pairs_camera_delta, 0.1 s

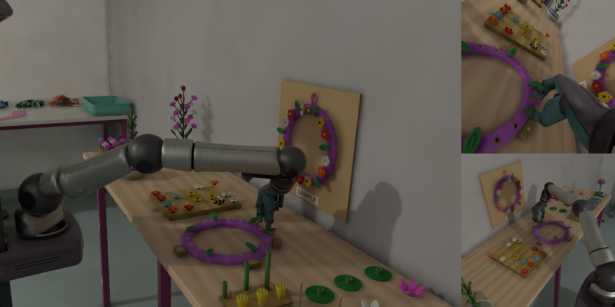R 100 189 1216, -4 96 26, -23 -26 94, 29, tips 15 25 125, 24 69 125, 7 69 126, -10 41 64, -22 40 57. Base. Camera 557, 3 -96 -26

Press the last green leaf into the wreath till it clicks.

position x=-5 y=+8 z=+8 rotation rx=+0.1 ry=+0.0 rz=+0.0 thumb thumb_x=+0 thumb_y=+0 thumb_z=+0 index index_x=+0 index_y=+1 index_z=+0 middle middle_x=+0 middle_y=+0 middle_z=+0 ring ring_x=+0 ring_y=+0 ring_z=+2 little little_x=+1 little_y=+0 little_z=+2 | base forward=+0 left=+0 turn_left=+0.0
